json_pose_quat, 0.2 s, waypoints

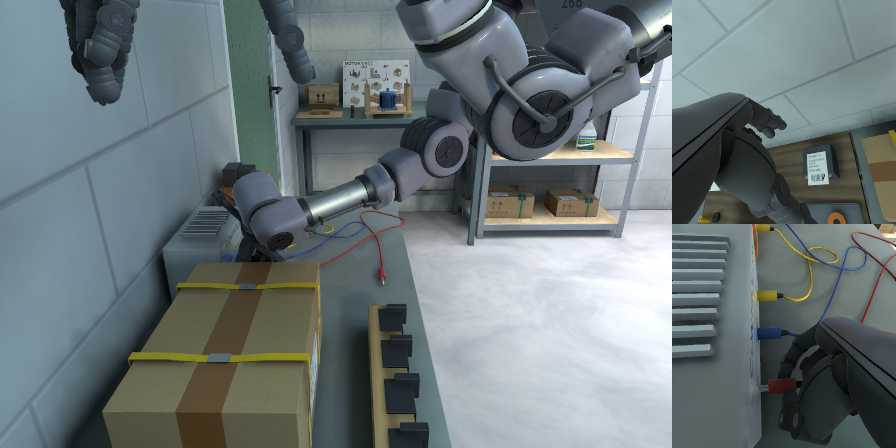R 517 -362 36, 47 -13 -87, -72 -63 -30, 0, tips 9 37 106, 22 57 109, 5 45 62, -12 43 55, -28 40 51. L 600 157 472, 0 0 -100, -100 0 0, 96, tips 15 12 123, 26 -105 124, 5 -106 125, -16 -106 122, -40 -102 103. Base. Camera 640 465 498, -34 -85 -40, -93 38 -2
{"right": {"position": [0.517, -0.362, 0.036], "rotation": [0.048, -0.867, 0.429, -0.250], "gripper": 0.000, "thumb": [0.009, 0.037, 0.106], "index": [0.022, 0.057, 0.109], "middle": [0.005, 0.045, 0.062], "ring": [-0.012, 0.043, 0.055], "little": [-0.028, 0.040, 0.051]}, "left": {"position": [0.600, 0.157, 0.472], "rotation": [0.001, 0.707, -0.707, -0.001], "gripper": 0.096, "thumb": [0.015, 0.012, 0.123], "index": [0.026, -0.105, 0.124], "middle": [0.005, -0.106, 0.125], "ring": [-0.016, -0.106, 0.122], "little": [-0.040, -0.102, 0.103]}, "base": [0.000, 0.000, 0.000]}

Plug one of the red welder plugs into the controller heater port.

{"right": {"position": [0.535, -0.369, 0.041], "rotation": [0.050, -0.866, 0.426, -0.257], "thumb": [0.018, 0.053, 0.098], "index": [0.020, 0.039, 0.097], "middle": [0.005, 0.045, 0.063], "little": [-0.027, 0.040, 0.051]}, "left": {"position": [0.603, 0.156, 0.474], "rotation": [0.000, 0.707, -0.707, 0.000]}}
